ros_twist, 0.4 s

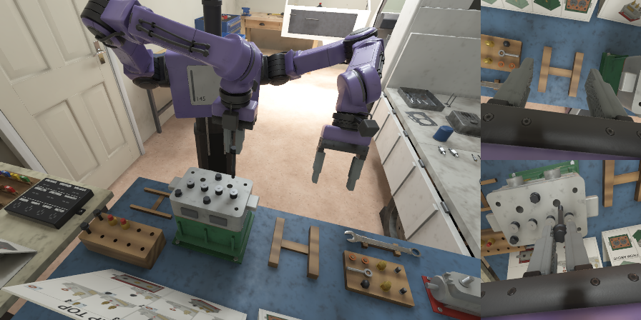R 483 19 361, 0 -1 -100, 41 91 -1, 16. L 608 234 339, 42 -18 -89, -41 -91 0, 68. Base. Camera 928 -45 701, -75 14 -65, 15 99 3

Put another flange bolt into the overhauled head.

right_twist: {linear: {x: -0.004, y: 0.061, z: 0.000}, angular: {x: 0.00, y: 0.01, z: 0.15}}
right_gripper: {position: 0.000}
left_twist: {linear: {x: 0.000, y: 0.000, z: 0.000}, angular: {x: 0.00, y: 0.00, z: 0.00}}
left_gripper: {position: 0.068}
cmd_vel: {linear: {x: 0.000, y: 0.000}, angular: {z: 0.000}}
